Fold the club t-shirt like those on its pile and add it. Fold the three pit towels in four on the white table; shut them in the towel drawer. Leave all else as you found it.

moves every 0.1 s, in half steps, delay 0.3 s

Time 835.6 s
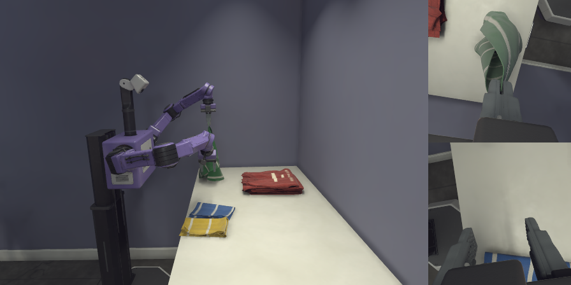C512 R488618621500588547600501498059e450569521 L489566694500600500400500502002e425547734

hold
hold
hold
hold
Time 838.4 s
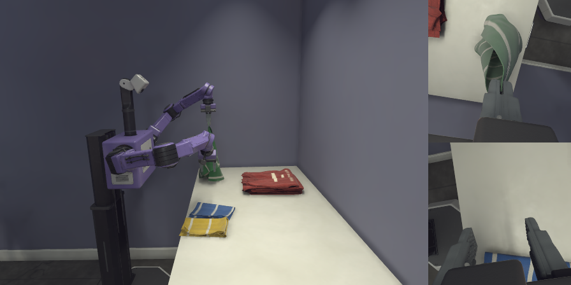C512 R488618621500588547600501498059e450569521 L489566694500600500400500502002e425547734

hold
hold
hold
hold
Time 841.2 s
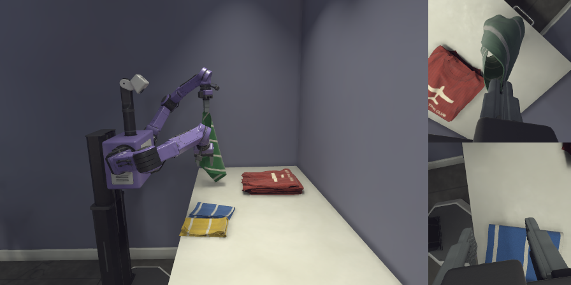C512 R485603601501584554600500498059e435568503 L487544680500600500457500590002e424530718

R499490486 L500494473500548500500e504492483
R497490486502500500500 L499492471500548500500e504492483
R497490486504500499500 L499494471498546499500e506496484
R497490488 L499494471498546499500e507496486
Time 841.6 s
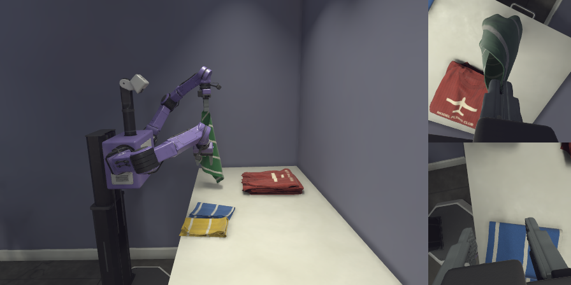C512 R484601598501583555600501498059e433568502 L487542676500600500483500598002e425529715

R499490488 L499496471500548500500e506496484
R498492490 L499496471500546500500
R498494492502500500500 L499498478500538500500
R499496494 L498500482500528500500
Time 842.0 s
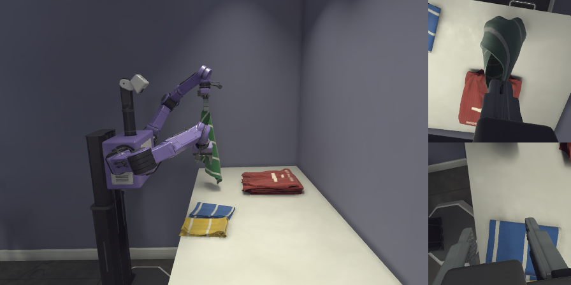C512 R484600596501583556600500498059e432569500 L487541672500600500507500600002e426528712

L500500490
L499500496500508500500
hold
hold
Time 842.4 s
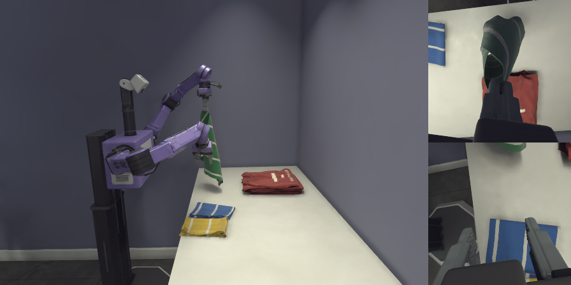C512 R484598594501582557600500498059e430569499 L486541667500600500533500595002e427527710

hold
hold
hold
hold
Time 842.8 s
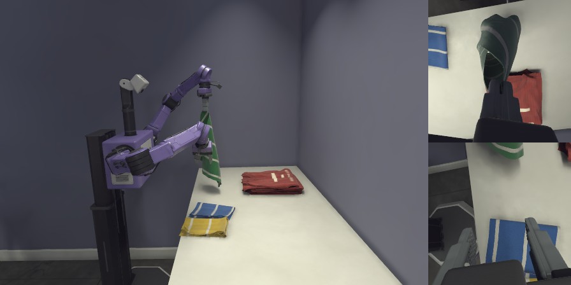C512 R484598594501582557600500498059e430569499 L486541667500600500536500593002e428528710

hold
hold
hold
hold
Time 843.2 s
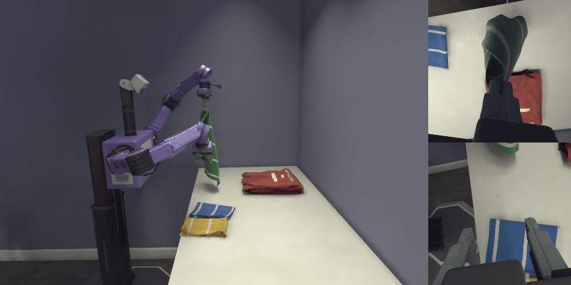C512 R484598594501582557600500498059e430569499 L486541667500600500536500593002e428528710

hold
hold
hold
hold
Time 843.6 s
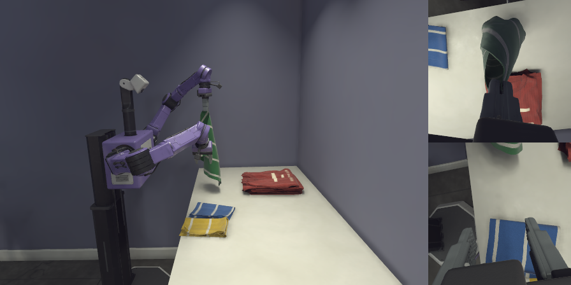C512 R484598594501582557600500498059e430569499 L486541667500600500536500593002e428528710

hold
hold
hold
hold
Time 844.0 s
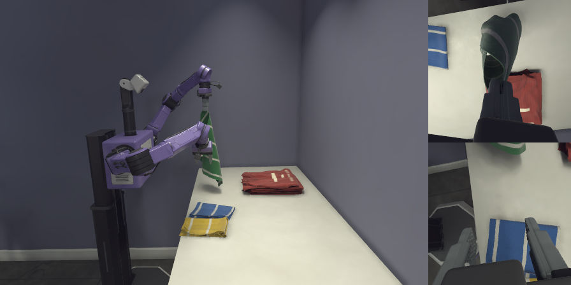C512 R484598594501582557600500498059e430569499 L486541667500600500536500593002e428528710

hold
hold
hold
hold
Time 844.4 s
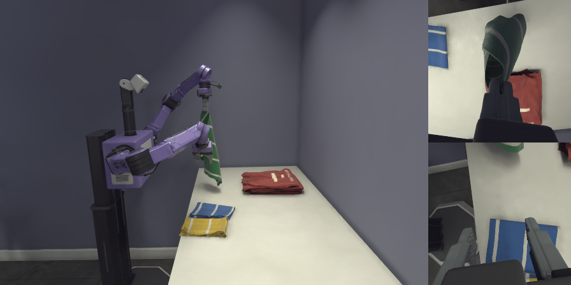C512 R484598594501582557600500498059e430569499 L486541667500600500536500593002e428528710

hold
hold
hold
hold
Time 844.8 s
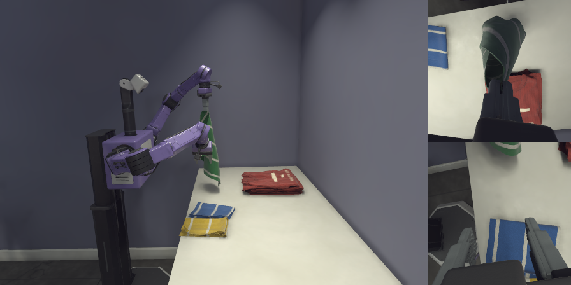C512 R484598594501582557600500498059e430569499 L486541667500600500536500593002e428528710

hold
hold
hold
hold
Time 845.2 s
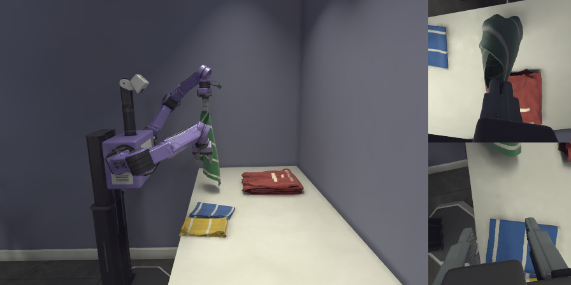C512 R484598594501582557600500498059e430569499 L486541667500600500536500593002e428528710

hold
hold
hold
hold
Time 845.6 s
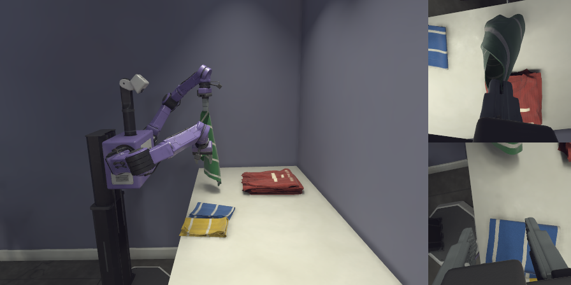C512 R484598594501582557600500498059e430569499 L486541667500600500536500593002e428528710

hold
hold
hold
hold
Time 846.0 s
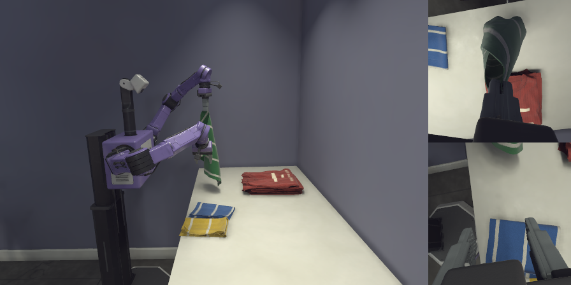C512 R484598594501582557600500498059e430569499 L486541667500600500536500593002e428528710

hold
hold
hold
hold
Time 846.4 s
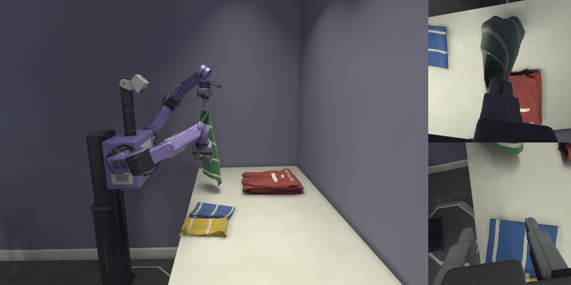C512 R484598594501582557600500498059e430569499 L486541667500600500536500593002e428528710

hold
hold
hold
hold
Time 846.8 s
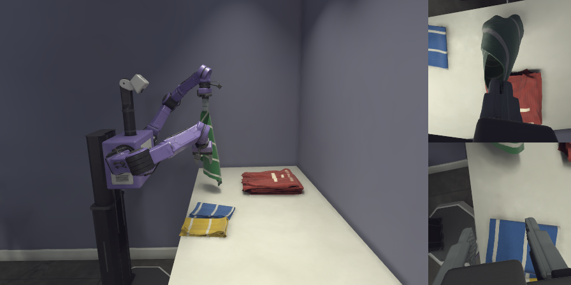C512 R484598594501582557600500498059e430569499 L486541667500600500536500593002e428528710

hold
hold
hold
hold
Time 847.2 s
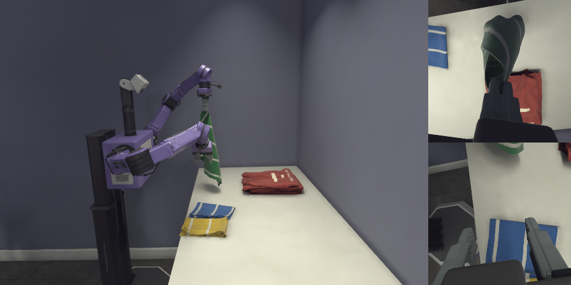C512 R484598594501582557600500498059e430569499 L486541667500600500536500593002e428528710

hold
hold
hold
hold
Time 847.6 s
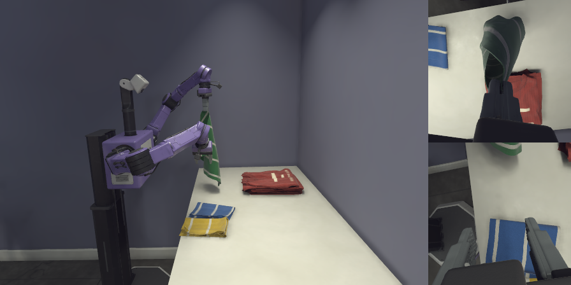C512 R484598594501582557600500498059e430569499 L486541667500600500536500593002e428528710

L507500488500510498500e504498491
L514502474499518496500e510498481
L523504458501530494500e520500473
L528508444501538494500e528502469
L531510439500546492500e531506468
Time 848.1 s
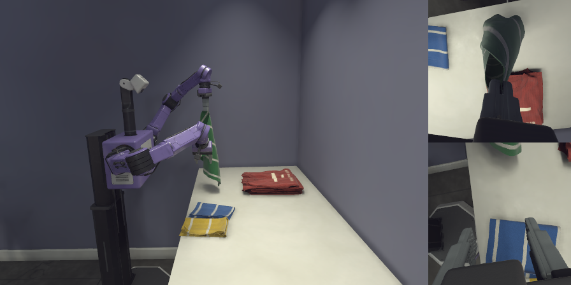C512 R484598594501582557600500498059e430569499 L487541666500600500538500592002e428528710

L533512439500548492500
L532514445500548490500
L529516448500546490500e534518480
R500498500 L526518455500546490500e529516485
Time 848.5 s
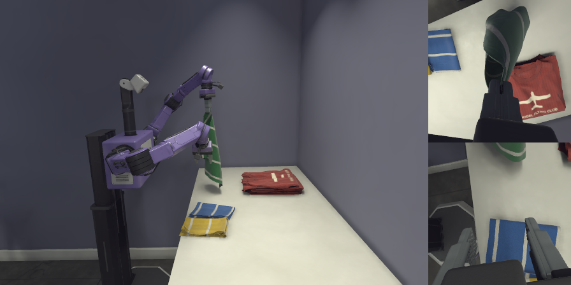C512 R484598594501582557600500498059e430569499 L491542657504600500557498582002e432528705

L523518458500548492500e526518488
L521520466500548492500
L520524473498548492500
L523540476501546496500
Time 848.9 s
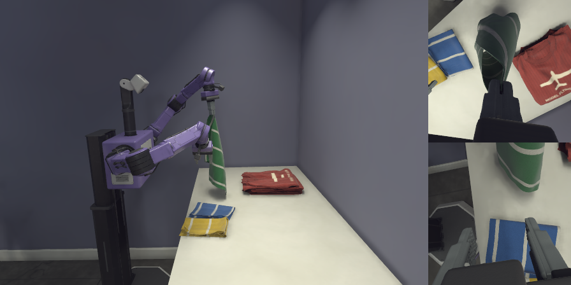C512 R484598594501582557600500498059e430569499 L496545649509600498577494563002e437530701

L525558477502546500500
L524578482505544503500
L520590487505540505500e544562514
L510596498503528505500e538566528
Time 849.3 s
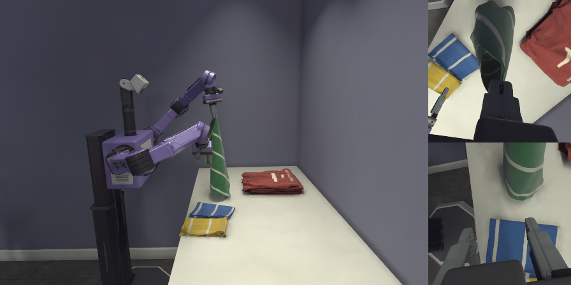C512 R484598594501582557600500498059e430569499 L500550644512599495591491540002e443535700

L498598511499516506500
L488592528497506505500
L482586543495498505500
L476580555495494505500
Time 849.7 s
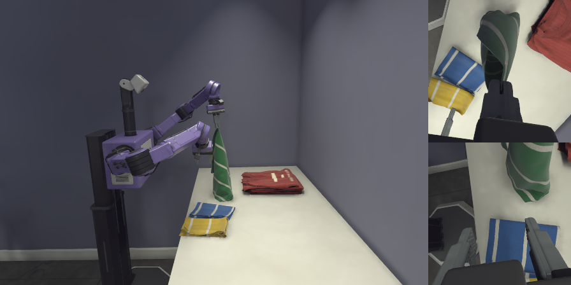C512 R484598594501582557600500498059e430569499 L503565642508600496598493520002e450544702

L474578562496492507500
L473574566497494507500
L475574566497492505500
L475572566495488505500
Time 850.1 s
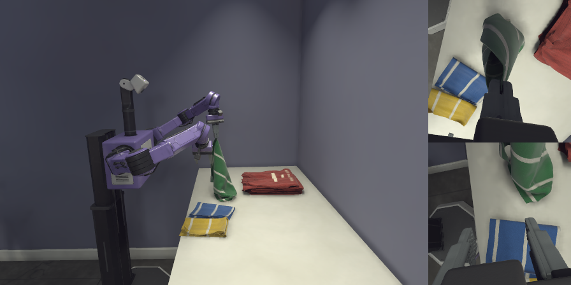C512 R484598594501582557600500498059e430569499 L501578648506600494598495520002e450554713

L475572568493480504500e461556569
L475570570492478502500
L476568572492476502500
L476566572492476502500
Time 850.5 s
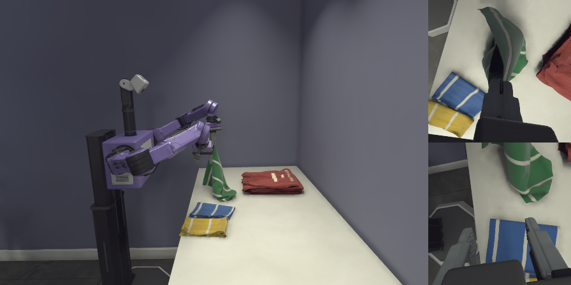C512 R484598594501582557600500498059e430569499 L496592660503600491596499526002e445562726

L476564573492476502500
L477562575492478502500
L477562575492478502500
L477560577492478502500
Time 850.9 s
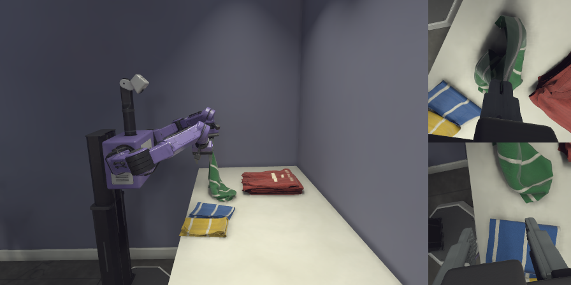C512 R484598594501582557600500498059e430569499 L492603672504599487592501539002e436571737

L477560577492476502500
L478558579492474502500
L478556579493470504500
L476556580491464506500
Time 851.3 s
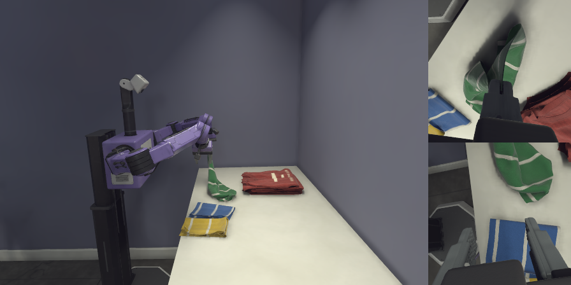C512 R484598594501582557600500498059e430569499 L488614684505598482586504551002e424577746

L476554580488460509500
L478552579488456509500
L478550579488454509500
L479546577488454509500
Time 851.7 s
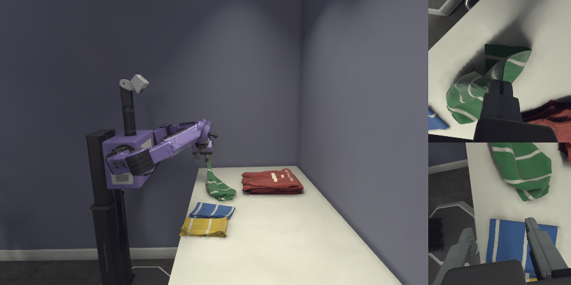C512 R484598594501582557600500498059e430569499 L485623698507597479575509565002e411582751

L479544575486454510500
L479540575486454510500
L480538573488456509500
L483528559491464506500
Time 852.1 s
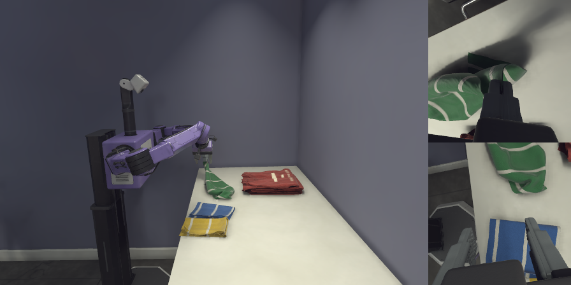C512 R484598594501582557600500498059e430569499 L481632711508596473555519581002e399584753

L490520544493474506500
L493510524497484503500
hold
hold
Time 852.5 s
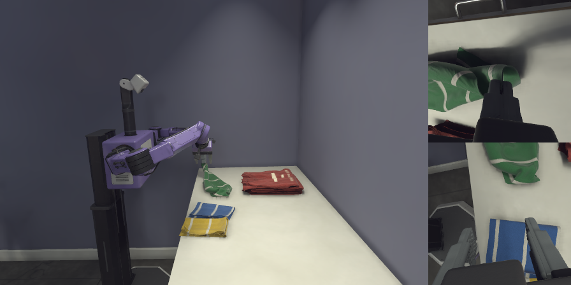C512 R484598594501582557600500498059e430569499 L478638722510594468534527590002e390586753

hold
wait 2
R496506511498500500500 L506498501501492504500
R495514524496500501500 L513496501502484508500
R491522541494500501500 L523496501503474512500
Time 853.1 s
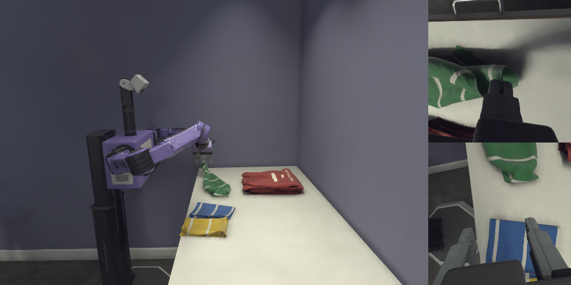C512 R484598594501582557600500498059e430569499 L477638724511594468529528591002e388586753

R490528554492500500500 L529494501505466513500
R488532561490500500500e539494534 L533494500506460515500
R487534565490498500500 L535494500506458517500
R487534565492500500500 L534494498506456517500
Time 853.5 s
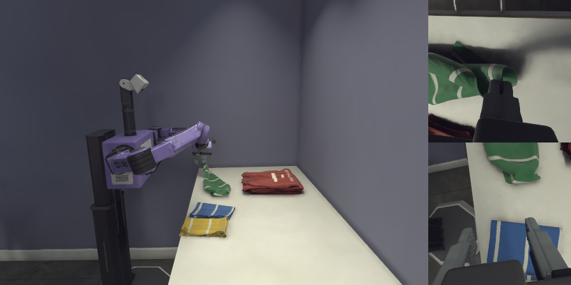C512 R483600597501583556600500498059e432568501 L479638724510595469521528593002e390586753

R489534564492500500500 L535494500506456517500
R489534564492500500500 L535494500508456517500
R489534564490500500497 L534494498508458517500
R489534564489500498500 L534496498506458517500
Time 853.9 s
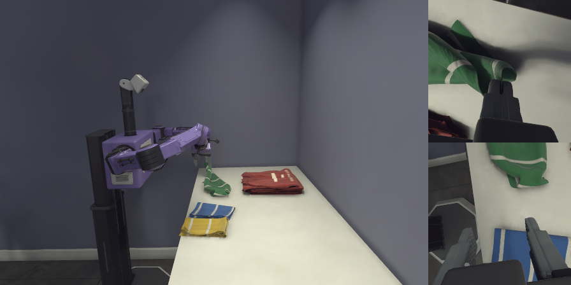C512 R481606608500586551600501498059e439567507 L485637724508596474496526596002e398585753

R491534564490500500500e539492559 L534496498506458517500
R491534564492500500500 L534498498506456515500
R491534564492500500500 L536498496507456513500
R491534564491500498500 L538500495507456511500
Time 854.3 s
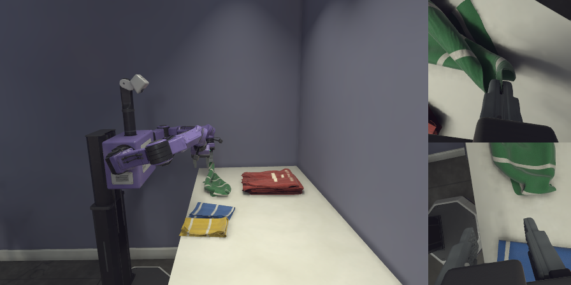C512 R479611618500589546600501498056e446564516 L490636724504598480470521593002e406584752

R491534564489500498500 L539498493506456509500
R493534565490500500500e528496576 L539498493506454509500
R493536565490500500497e527500578 L539500493508454508500
R493536565490500500497e524504576 L539500491508454508500e545500481
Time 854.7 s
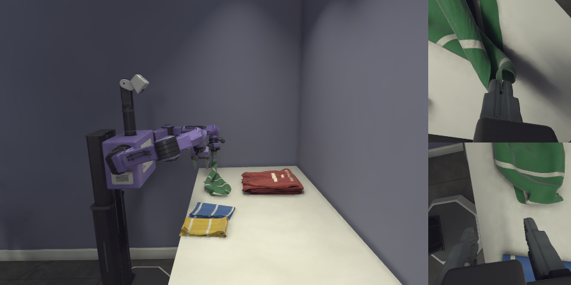C512 R478617629500591541600501498056e452563527 L496636724500599483446514583002e414583750

R493534565492500500500e521504579 L540500488508456506500
R493534565492500500500e516502583 L540500486506456507500
R493534565491500498500e512504584 L540500486506456507500
R493534565489500498500e508506584 L540500486506454507500
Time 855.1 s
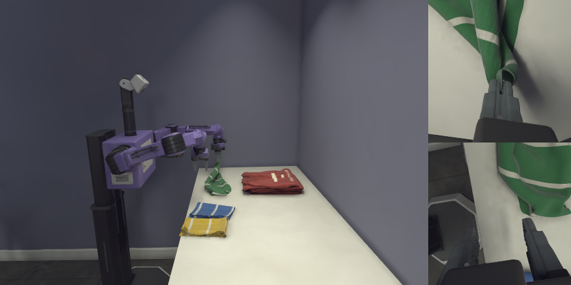C512 R477623640500594535600501498053e456562540 L503636722499599487426508567002e422582747

R494532563491500498500e507512581 L539498484508456506500
R496528552492500500500 L532500486506464507500
R497520538 L524498490505472505500
R499512523
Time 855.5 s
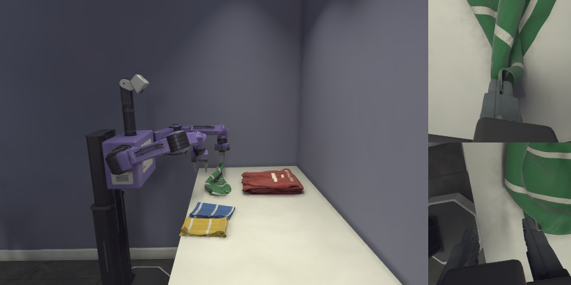C512 R476629651500595530600500498053e459563554 L510636720497599490411502545002e429582744

hold
L501500498
hold
hold
